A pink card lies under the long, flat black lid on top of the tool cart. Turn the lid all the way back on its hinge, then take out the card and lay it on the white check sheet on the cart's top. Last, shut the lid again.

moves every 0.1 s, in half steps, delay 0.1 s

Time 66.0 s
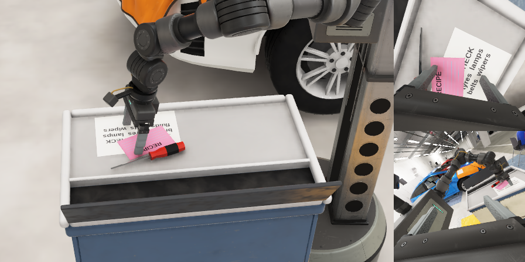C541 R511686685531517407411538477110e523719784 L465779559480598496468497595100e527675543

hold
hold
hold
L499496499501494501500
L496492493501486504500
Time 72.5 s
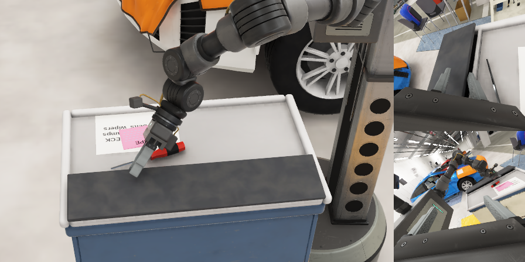C541 R511686685532517407411538477110e523719784 L469771519448567446488556582041e536674533

L498498513
hold
hold
L501500499
hold
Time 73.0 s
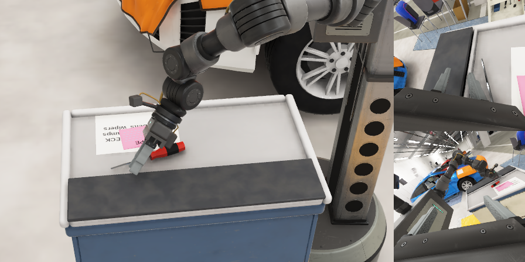C541 R511686685531517407411538477110e523719784 L468771522448568448488555583041e536674534

L500490506497500500500
L498472515492500500500
L497450527485500498500
L495430537478500496500e470468551
L495418542473500497525e465468560
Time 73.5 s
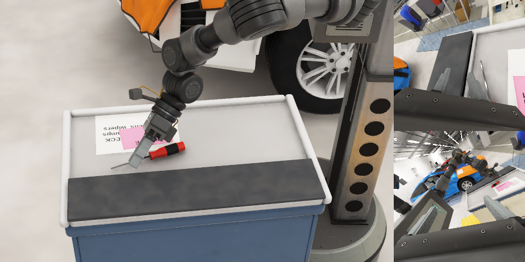C541 R511686685532517407411538477110e523719784 L468766524448565445489559580041e533670538

L495414545472500496500e465466569
L495424539475500496540e470474559
L497442530480498496540e480494534
L499464517487498498528e488506513
L500484506e494504505
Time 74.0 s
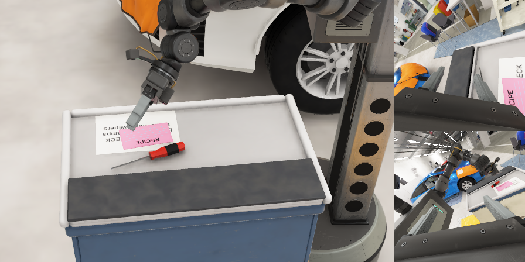C541 R511686685532517407411538477110e523719784 L467747535450554432491575566077e526664551

Le497502503
hold
hold
hold
hold
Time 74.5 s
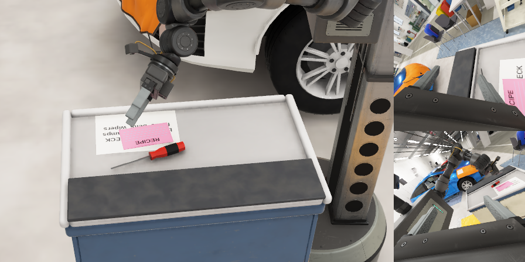C541 R511686685532517407411538477110e523719784 L467745535451552431491577564090e525665551

hold
hold
L500500500
hold
hold
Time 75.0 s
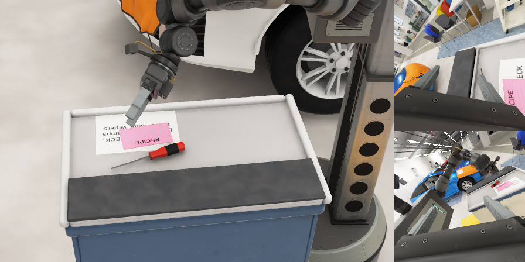C541 R511686685531517407411538477110e523719784 L467745535451552431491577564090e525665551

hold
hold
hold
hold
hold
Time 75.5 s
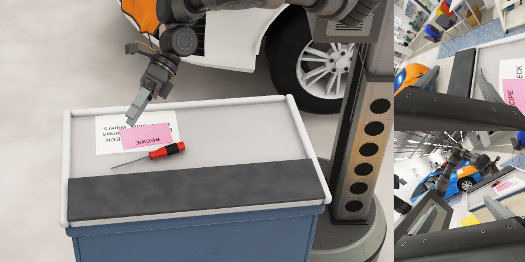C541 R511686685531517407411538477110e523719784 L467745535451552431491577564090e525665551

done
